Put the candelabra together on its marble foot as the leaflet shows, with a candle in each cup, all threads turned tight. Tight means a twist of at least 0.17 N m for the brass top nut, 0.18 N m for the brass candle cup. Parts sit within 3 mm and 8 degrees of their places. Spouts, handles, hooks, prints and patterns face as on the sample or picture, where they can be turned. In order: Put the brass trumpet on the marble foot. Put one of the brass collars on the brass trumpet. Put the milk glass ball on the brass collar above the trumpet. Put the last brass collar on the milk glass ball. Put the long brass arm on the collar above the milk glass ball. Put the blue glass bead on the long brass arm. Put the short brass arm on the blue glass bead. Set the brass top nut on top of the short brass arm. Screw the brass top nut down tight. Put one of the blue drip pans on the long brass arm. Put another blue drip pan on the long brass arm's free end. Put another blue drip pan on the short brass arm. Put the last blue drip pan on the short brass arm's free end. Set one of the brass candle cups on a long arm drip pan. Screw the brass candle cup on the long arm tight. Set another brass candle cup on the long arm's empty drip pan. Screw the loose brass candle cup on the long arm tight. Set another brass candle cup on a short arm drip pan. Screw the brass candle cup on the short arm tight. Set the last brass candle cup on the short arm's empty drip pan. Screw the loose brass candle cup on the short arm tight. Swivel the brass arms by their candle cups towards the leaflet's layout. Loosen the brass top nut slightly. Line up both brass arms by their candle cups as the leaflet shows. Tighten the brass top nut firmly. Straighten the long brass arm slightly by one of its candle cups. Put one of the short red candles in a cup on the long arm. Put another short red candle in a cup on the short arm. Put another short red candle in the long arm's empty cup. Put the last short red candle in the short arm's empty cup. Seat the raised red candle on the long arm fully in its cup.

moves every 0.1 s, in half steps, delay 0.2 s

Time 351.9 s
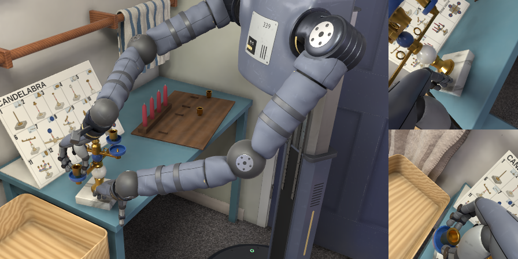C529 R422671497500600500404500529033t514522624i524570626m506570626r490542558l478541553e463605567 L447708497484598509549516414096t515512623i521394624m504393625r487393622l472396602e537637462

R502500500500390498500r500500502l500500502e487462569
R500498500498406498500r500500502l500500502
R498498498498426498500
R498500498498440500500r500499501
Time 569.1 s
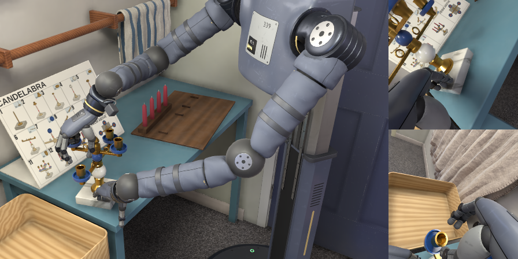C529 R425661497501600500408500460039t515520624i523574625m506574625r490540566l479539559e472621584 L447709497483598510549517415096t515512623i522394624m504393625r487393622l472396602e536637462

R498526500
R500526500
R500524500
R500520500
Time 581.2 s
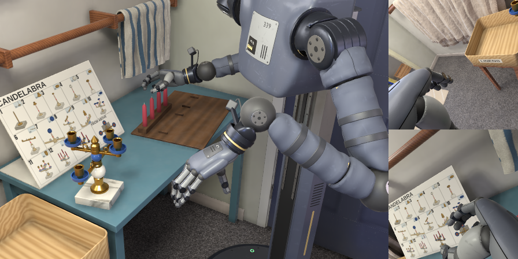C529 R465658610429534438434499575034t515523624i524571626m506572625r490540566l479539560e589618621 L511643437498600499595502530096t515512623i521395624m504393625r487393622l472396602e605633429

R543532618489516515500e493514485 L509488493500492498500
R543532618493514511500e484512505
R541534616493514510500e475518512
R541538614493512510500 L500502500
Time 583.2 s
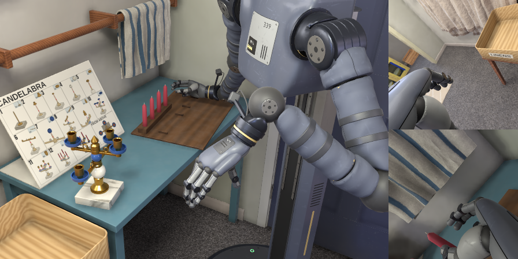C529 R485692684409503459459499591034t515523624i524571626m506572625r490540566l479539560e547636629 L516639433500600500591500541096t515512623i521395624m504393625r487393622l472396602e605632429

R500500500
Re505490510
hold
Re503490512
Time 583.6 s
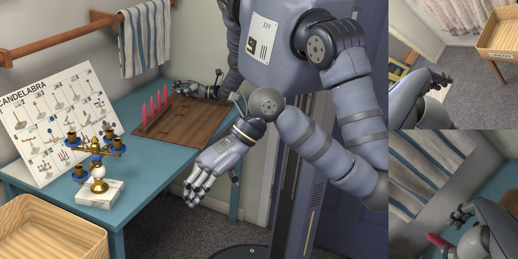C529 R485692684409503459459500591034t515523624i524571626m506572625r490540566l479539560e547636630 L516639433500600500591500541096t515512623i521395624m504393625r487393622l472396602e605632429

Re501488514
hold
Re497492510
hold
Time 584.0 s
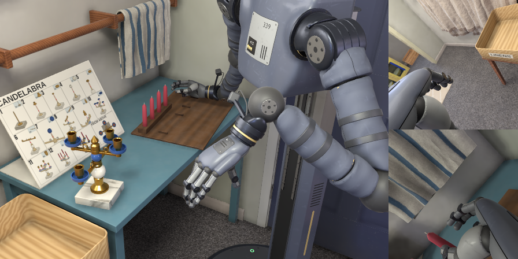C529 R485692684409503459459500591034t515523624i524571626m506572625r490540566l479539560e548633633 L516639433500600500591500541096t515512623i521395624m504393625r487393622l472396602e605632429

Re495490512
hold
Re493490510
hold
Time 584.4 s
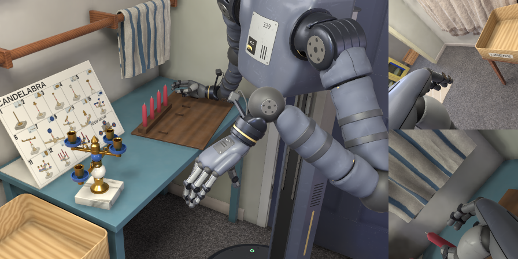C529 R485692684409503459459500591034t515523624i524571626m506572625r490540566l479539560e547632635 L516639433500600500591500541096t515512623i521395624m504393625r487393622l472396602e605632429

hold
hold
R490500495
R481500490
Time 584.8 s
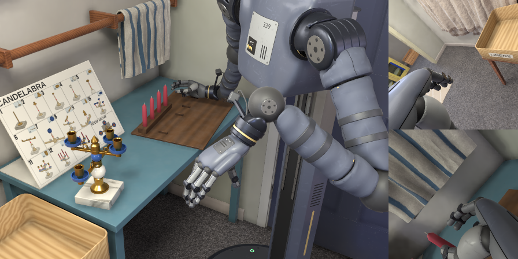C529 R485692684409503459459499591034t515523624i524571626m506572625r490540566l479539560e547631636 L516639433500600500591500541096t515512623i521395624m504393625r487393622l472396602e605632429

R473500488500500498500
R469500486
R471498486
R475500488
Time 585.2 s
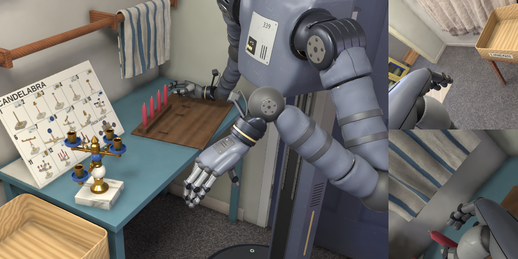C529 R480692682409504459459500591034t515523624i524571626m506572625r490540566l479539560e548629637 L516639433500600500591500541096t515512623i521395624m504393625r487393622l472396602e605632429

R481500492
R486500495
R492500497
hold
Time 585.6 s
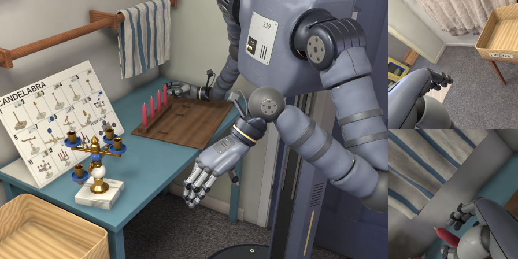C529 R476692680409504459459500591034t515523624i524571626m506572625r490540566l479539560e549628638 L516639433500600500591500541096t515512623i521395624m504393625r487393622l472396602e605632429

hold
hold
Re498494506
Re491490511
Re487488513
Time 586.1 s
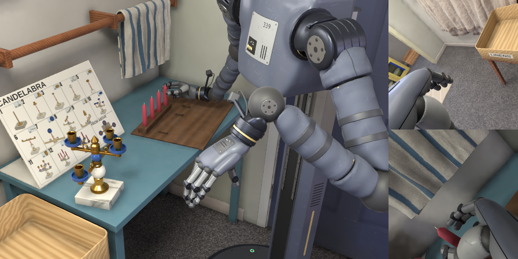C529 R475692679409504459459500591034t515523624i524571626m506572625r490540566l479539560e549629638 L516639433500600500591500541096t515512623i521395624m504393625r487393622l472396602e605632429

Re485490511
Re483490511
Re483490511
Re483490511
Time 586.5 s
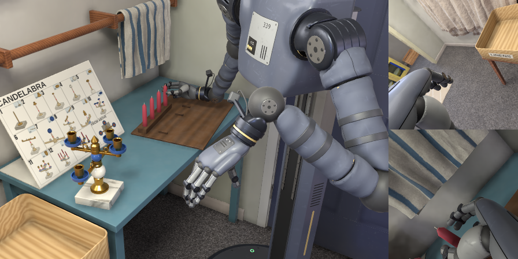C529 R475692680409504459459500591034t515523624i524571626m506572625r490540566l479539560e546626640 L516639433500600500591500541096t515512623i521395624m504393625r487393622l472396602e605632429

Re481492509
hold
Re492496503
hold
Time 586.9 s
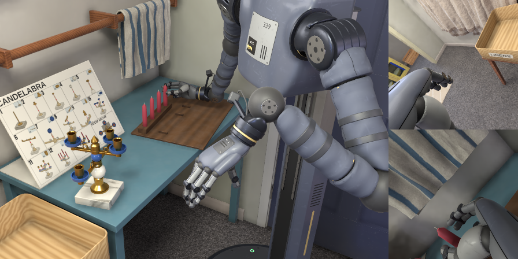C529 R475692679409504459459500591034t515523624i524571626m506572625r490540566l479539560e542624643 L516639433500600500591500541096t515512623i521395624m504393625r487393622l472396602e605632429

hold
hold
Rt500505500i500494500m500495500
hold
Rt500505500i500493500m500494500
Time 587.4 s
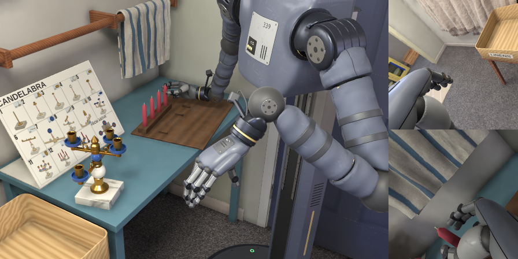C529 R475692679409504459459500591034t515523624i524571626m506572625r490540566l479539560e541624643 L516639433500600500591500541096t515512623i521395624m504393625r487393622l472396602e605632429

Rt500505500i500493500m500494500
R500500500500502500500t500504500i500493500m500494500
Rt500504500i500493500m500494500
Rt499500500m500494500
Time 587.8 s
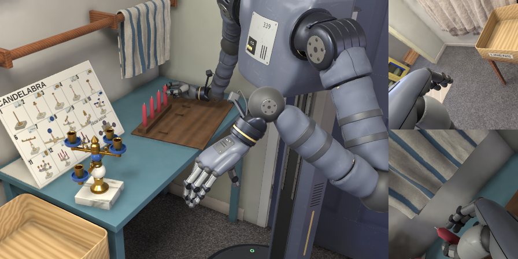C529 R475692679409504459459500591022t515528624i524564626m506566626r490540566l479539560e541624643 L516639433500600500591500541096t515512623i521395624m504393625r487393622l472396602e605632429

Ri500499499m500494500
R500500500500498500500t500506499i499496499m500499499
Rt501512497i499495498m500499498r500500498l500500498
Rt501514496i499493498m500497497r500500497l501500497
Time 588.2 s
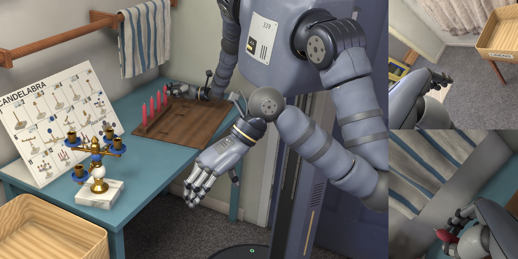C529 R475692680408504460460500592015t515528625i524558626m506558626r490540566l479539560e541624643 L516639433500600500591500541096t515512623i521395624m504393625r487393622l472396602e605632429

hold
R502498500500502500500i498492498m500495498r500500497l501501497
Rr500500497
R500500500l500500498
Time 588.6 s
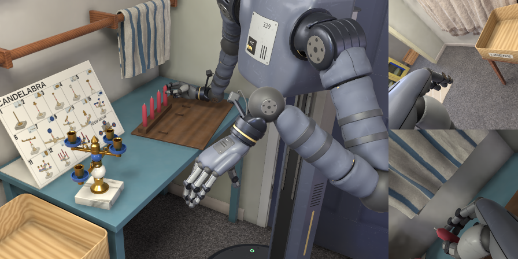C529 R475692679409504459459500591013t515531624i524558626m507559625r490540564l479539557e541624643 L516639433500600500591500541096t515512623i521395624m504393625r487393622l472396602e605632429

R500498500i499492497r500500497l500500498
R500490500
R500478502t502512497r500501497l500501498
R500464500
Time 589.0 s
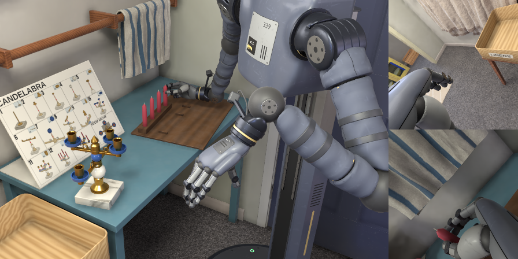C529 R475692679408504460460500592013t515530624i524557626m507559625r490540560l479540554e542623644 L516639433500600500591500541096t515512623i521395624m504393625r487393622l472396602e605632429

R498454498
R489444489r500501498l500501498
R476440472e495428540
R454442446e481432535
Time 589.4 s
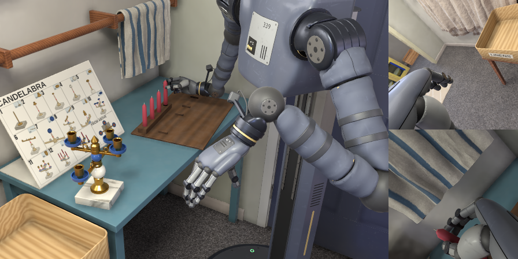C529 R475684679408504460460500592013t515530625i524557626m507559625r490541558l479541553e544614650 L516639433500600500591500541096t515512623i521395624m504393625r487393622l472396602e605632429

R436448423r499501499e476446526
R425456408e473464516
R419462403e471482508
R417468403500498502500e474500500
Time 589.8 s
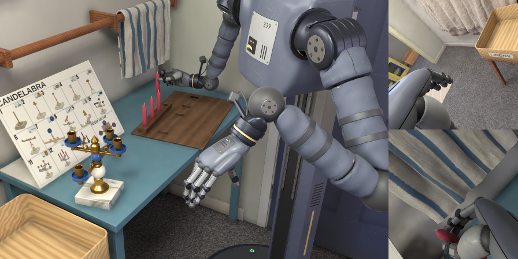C529 R465672669408504460460500592013t515530625i524557626m507559625r490542556l478542551e541599658 L516639434500600500591500541096t515512623i521395624m504393625r487393622l472396602e605632429

R419472403e472512496
R419476401
R419478401
R426478398
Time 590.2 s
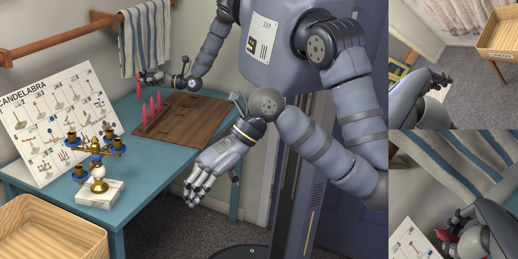C529 R447665647409504460460500592013t515530625i524557626m507559625r490542556l478542551e535598658 L516639433500600500591500541096t515512623i521395624m504393625r487393622l472396602e605632429

R432478392e474550474
R440478389e470554470
R447478385e473560462
R455476382
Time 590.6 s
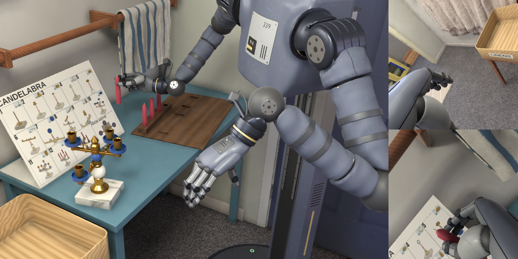C529 R432661627408503460460500592013t515530625i524557626m507559625r490542556l478542551e530608654 L516639433500600500591500541096t515512623i521395624m504393625r487393622l472396602e605632429

R463476379
R473478378
R482476374
R490476373t503513497m499497499r500501500e474558426
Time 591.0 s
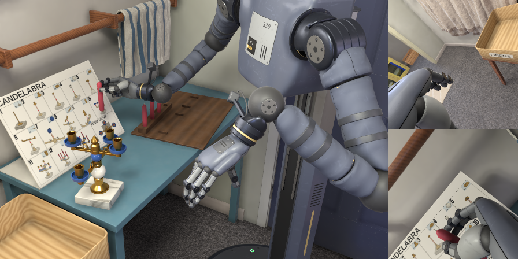C529 R420655598408503460460500592013t515530625i524557626m507559625r490542556l478542551e525623643 L516639433500600500591500541096t515512623i521395624m504393625r487393622l472396602e605632429

R498478373e474554420
R506478374e481552414
R514478375e483548408
R520478375e485540405
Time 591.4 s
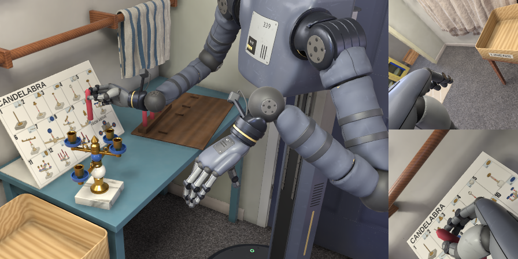C529 R417650573409503460460500592013t515530625i524557626m506559625r490543556l478542551e519637626 L516639433500600500591500541096t515512623i521395624m504393625r487393622l472396602e605632429

R522480375e488534399
R520482373e488528395
R520484373e489520391
R518488373e489512389
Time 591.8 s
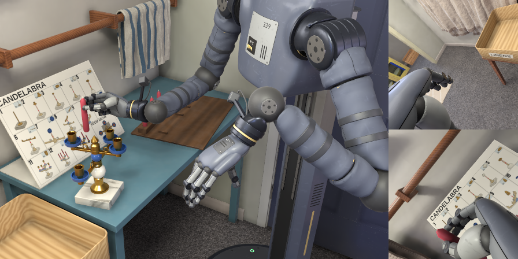C529 R421645542408504460460500592013t515530625i524557626m506559625r490543556l478542551e516647604 L516639433500600500591500541096t515512623i521395624m504393625r487393622l472396602e605632429

R516492377e489502391
R513496389e490494401
R509502406e490490417
R503508434
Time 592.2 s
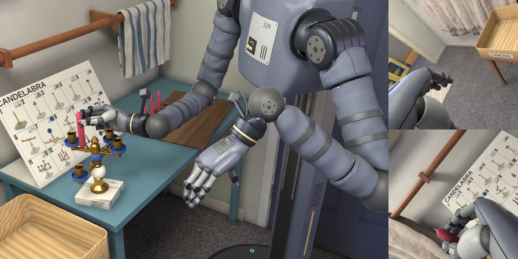C529 R425642514408503460460500592013t516530625i524557626m506559625r490543556l478542551e513649579 L516639433500600500591500541096t515512623i521395624m504393625r487393622l472396602e605632429

R497510462
R497506484
hold
hold
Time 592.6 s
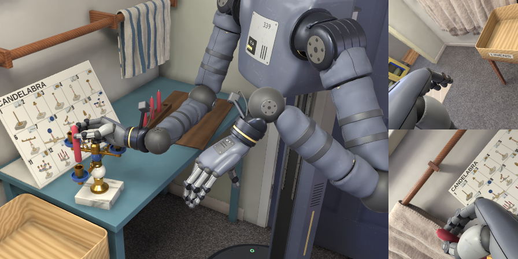C529 R426643498408503460460500592013t516530625i524557626m506559625r490543556l478542551e512647565 L516639433500600500591500541096t515512623i521395624m504393625r487393622l472396602e605632429

hold
hold
R500502502
hold
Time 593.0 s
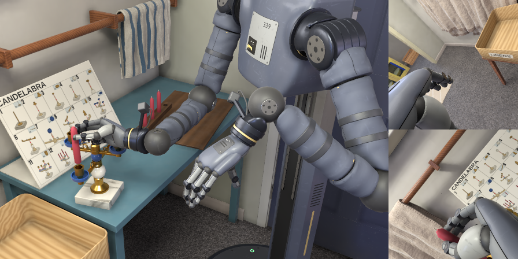C529 R426644497409503460460500591013t516530625i524557626m506559625r490543556l478542551e512647564 L516639433500600500591500541096t515512623i521395624m504393625r487393622l472396602e605632429

R500500502
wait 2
R500504502496500500500
R502508502494500498500
R502514502494500498500
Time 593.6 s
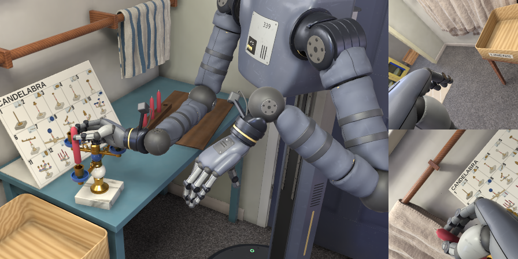C529 R425644498409503459459500591013t516530625i524557626m506559625r490543556l478542551e512647565 L516639433500600500591500541096t515512623i521395624m504393625r487393622l472396602e605632429

R500518502496500500500
R500518500
R500514500
R500508500
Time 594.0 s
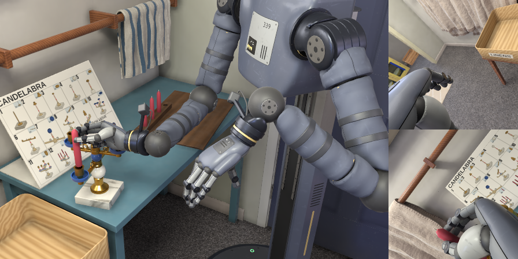C529 R426647498409503459460504591013t516530625i524557626m506559625r490543556l478542551e513648565 L516639433500600500591500541096t515512623i521395624m504393625r487393622l472396602e605632429

Ri498491497m500497499
hold
hold
R500508500t502519494i497488495m500494497l500500501
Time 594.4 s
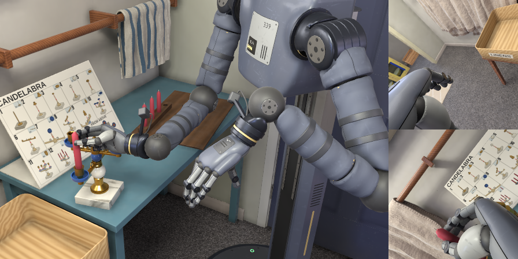C529 R426649498409502459459504591013t516530625i525557626m506559626r490543556l478542551e513647565 L516639433500600500591500541096t515512623i521395624m504393625r487393622l472396602e605632429

R500516500t503525491i496485494m499491496
R500522500
R500528502
R498530500l501500499
R498528500
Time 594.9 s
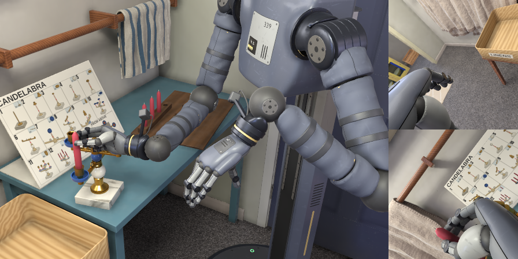C529 R426649498409501459460504591012t517531625i524558626m506559625r490543556l478542551e513647564 L516639434500600500591500541096t515512623i521395624m504393625r487393622l472396602e605632429

R498522500
R500516500
Rt501524491
hold
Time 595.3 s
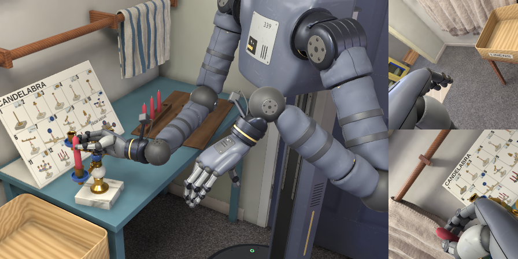C529 R426653498409501459460503591012t517531624i524558626m506559625r490543556l478542551e513647564 L516639433500600500591500541096t515512623i521395624m504393625r487393622l472396602e605632429

Rt500518494i498488495m500493497
R500508498t500506498i499496498m500498499
R500504498t500499500i500501500m500501500
R500502500t500498500i499502500m500502500
R500500500t500497500i499503500m500503500
Rt500496500i499504500m500504500
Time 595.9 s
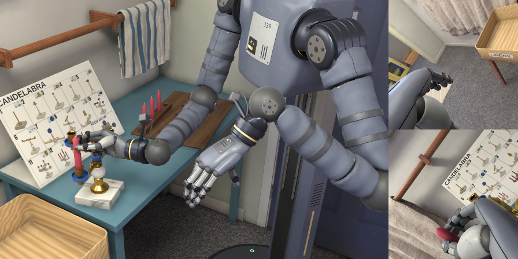C529 R426653498409502459459504591014t517530624i524559626m506560626r490543556l478542551e513648564 L516639433500600500591500541096t515512623i521395624m504393625r487393622l472396602e605632429

R500496500t499490500i500512500m500510500r500498503l500499504
R504486502t498494500r500499503l500499503
R510476505i500507499r500498506l501498505e499502512
R515466509i500501499r500499504l500500503
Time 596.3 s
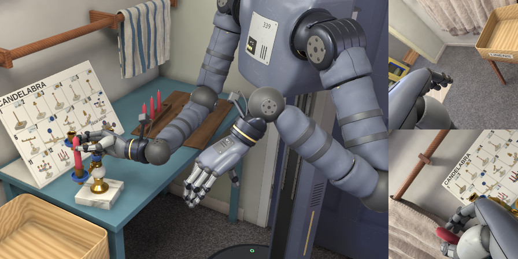C529 R426653498409503459459504591026t517525625i523565626m506566626r490543557l478541551e513648564 L516639433500600500591500541096t515512623i521395624m504393625r487393622l472396602e605632429

R521458512t499501500l500500503
R524462522r500500502l500500503
R525472536500502500500r500500502l500500502
R529490562500504500500r500500502
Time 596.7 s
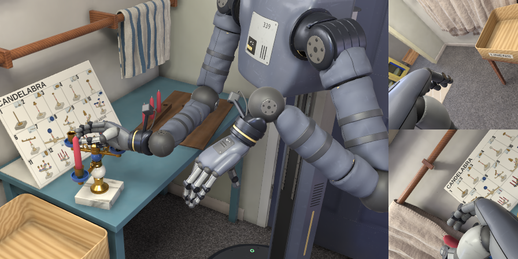C529 R428647499409503459459504591035t515521625i523571625m506572626r490541562l478540556e515649567 L516639433500600500591500541096t515512623i521395624m504393625r487393622l472396602e605632429

R533508589500506502500r500500502l501500501e530510579
R536524609500508502500e533506595
R535532617500508502500e538502601
R535536617500508502500r500499501l500499501e542494600
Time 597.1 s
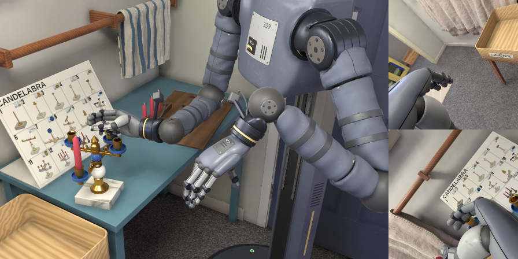C529 R435643513408503462462504592034t515522625i523571625m506572626r490541565l478540559e520651579 L516639433500600500591500541096t515512623i521395624m504393625r487393622l472396602e605632429

R535540615500510500500e541486595
R533542615500512500500
R531542615500512500500
R533542615500516500500
